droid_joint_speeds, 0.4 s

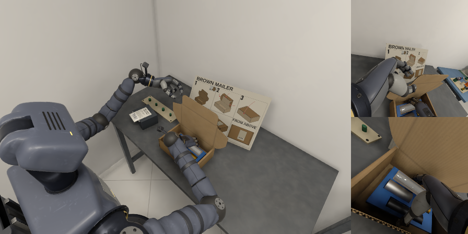R joints 59 15 -73 99 25 -92 73, 546 11 19, 1 0 -100, 100 -2 1, 96, tips 15 -22 118, 21 116 119, 4 112 122, -12 114 118, -28 107 100. L joints 48 31 -14 94 77 -69 50, 625 143 280, -2 -91 -42, -100 2 0, 30, tips 15 -24 124, 23 -69 125, 6 -70 125, -10 -40 66, -22 -39 60. Torso joints 673. Base. Camera 99 -370 865, 49 50 -71, 70 -71 -1

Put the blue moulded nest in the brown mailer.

[0.00, 0.00, -0.01, 0.04, -0.04, -0.02, 0.02, 0.00, 0.000, 0.009, 0.002, 0.000, -0.008, 0.003, -0.002, -0.004, 0.002, 0.000, -0.019, 0.011, 0.000, -0.003, 0.002, 0.00, 0.00, 0.00, 0.00, 0.00, 0.00, 0.00, 0.68, 0.000, 0.000, 0.000, 0.000, 0.000, 0.000, 0.000, 0.000, 0.000, 0.000, 0.000, 0.000, 0.000, 0.000, 0.000, 0.000, 0.000, 0.000, 0.000]
